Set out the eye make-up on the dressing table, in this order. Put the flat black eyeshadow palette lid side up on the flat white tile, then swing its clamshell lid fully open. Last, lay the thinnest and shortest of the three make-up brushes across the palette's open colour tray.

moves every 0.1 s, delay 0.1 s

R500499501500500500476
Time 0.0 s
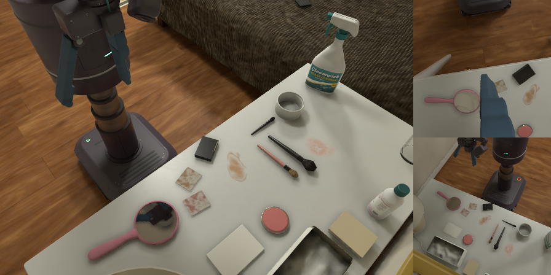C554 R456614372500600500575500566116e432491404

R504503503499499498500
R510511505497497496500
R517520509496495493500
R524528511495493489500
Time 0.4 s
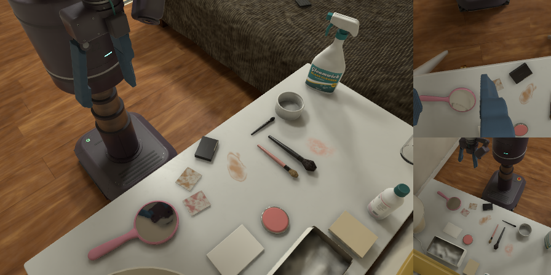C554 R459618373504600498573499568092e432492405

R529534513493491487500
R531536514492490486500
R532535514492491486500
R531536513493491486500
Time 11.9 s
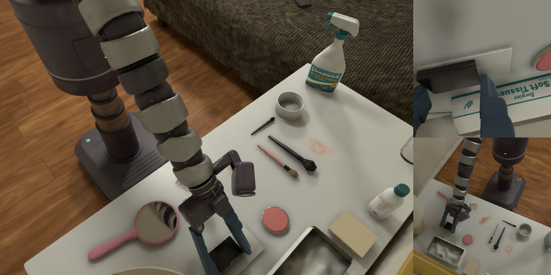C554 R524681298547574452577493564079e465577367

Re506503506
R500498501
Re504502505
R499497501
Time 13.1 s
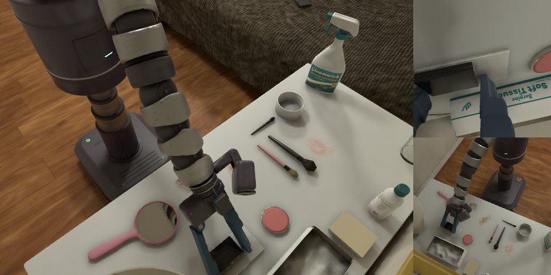C554 R524681299546574452577493564079e468579373

R499499501506501500500
R498500502506501501500
R497500501505501501500
R496499499503501501500
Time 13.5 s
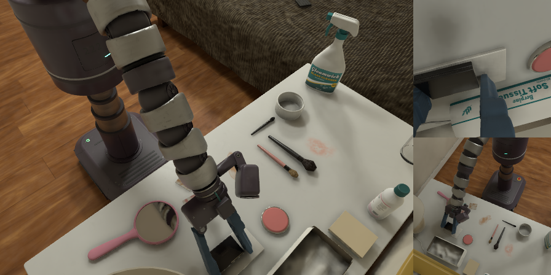C554 R525682299545578456578489561079e467577368

hold
hold
R499499501
R500499501500500500479
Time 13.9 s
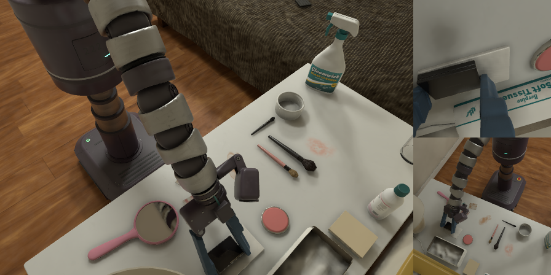C554 R524682298543580459579488560079e467577367

hold
hold
R499499501
R501498501502499500500
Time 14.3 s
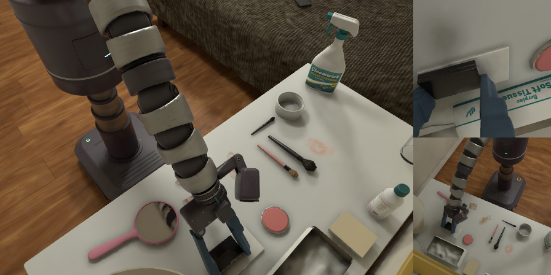C554 R524682298543580459579488560073e467577367

R502498501506499503500
R501498500509500504500
R500499499508501504500
R499499500505500503500
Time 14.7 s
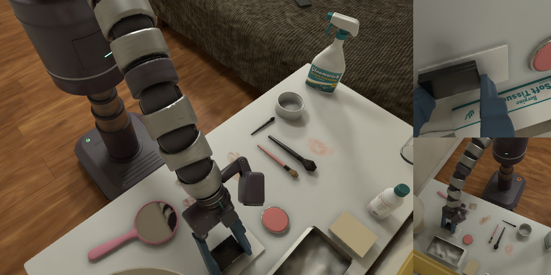C554 R524681298540585467579486559073e469580367

R498499501
R499500501502500499500
R499501500
R499503500503500499500
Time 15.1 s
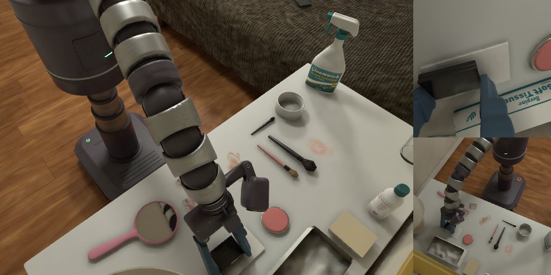C554 R524681298538588471580486559073e469584367

R499505500
R499507500504500498500
R499508501e491517490
R498509501504499498500
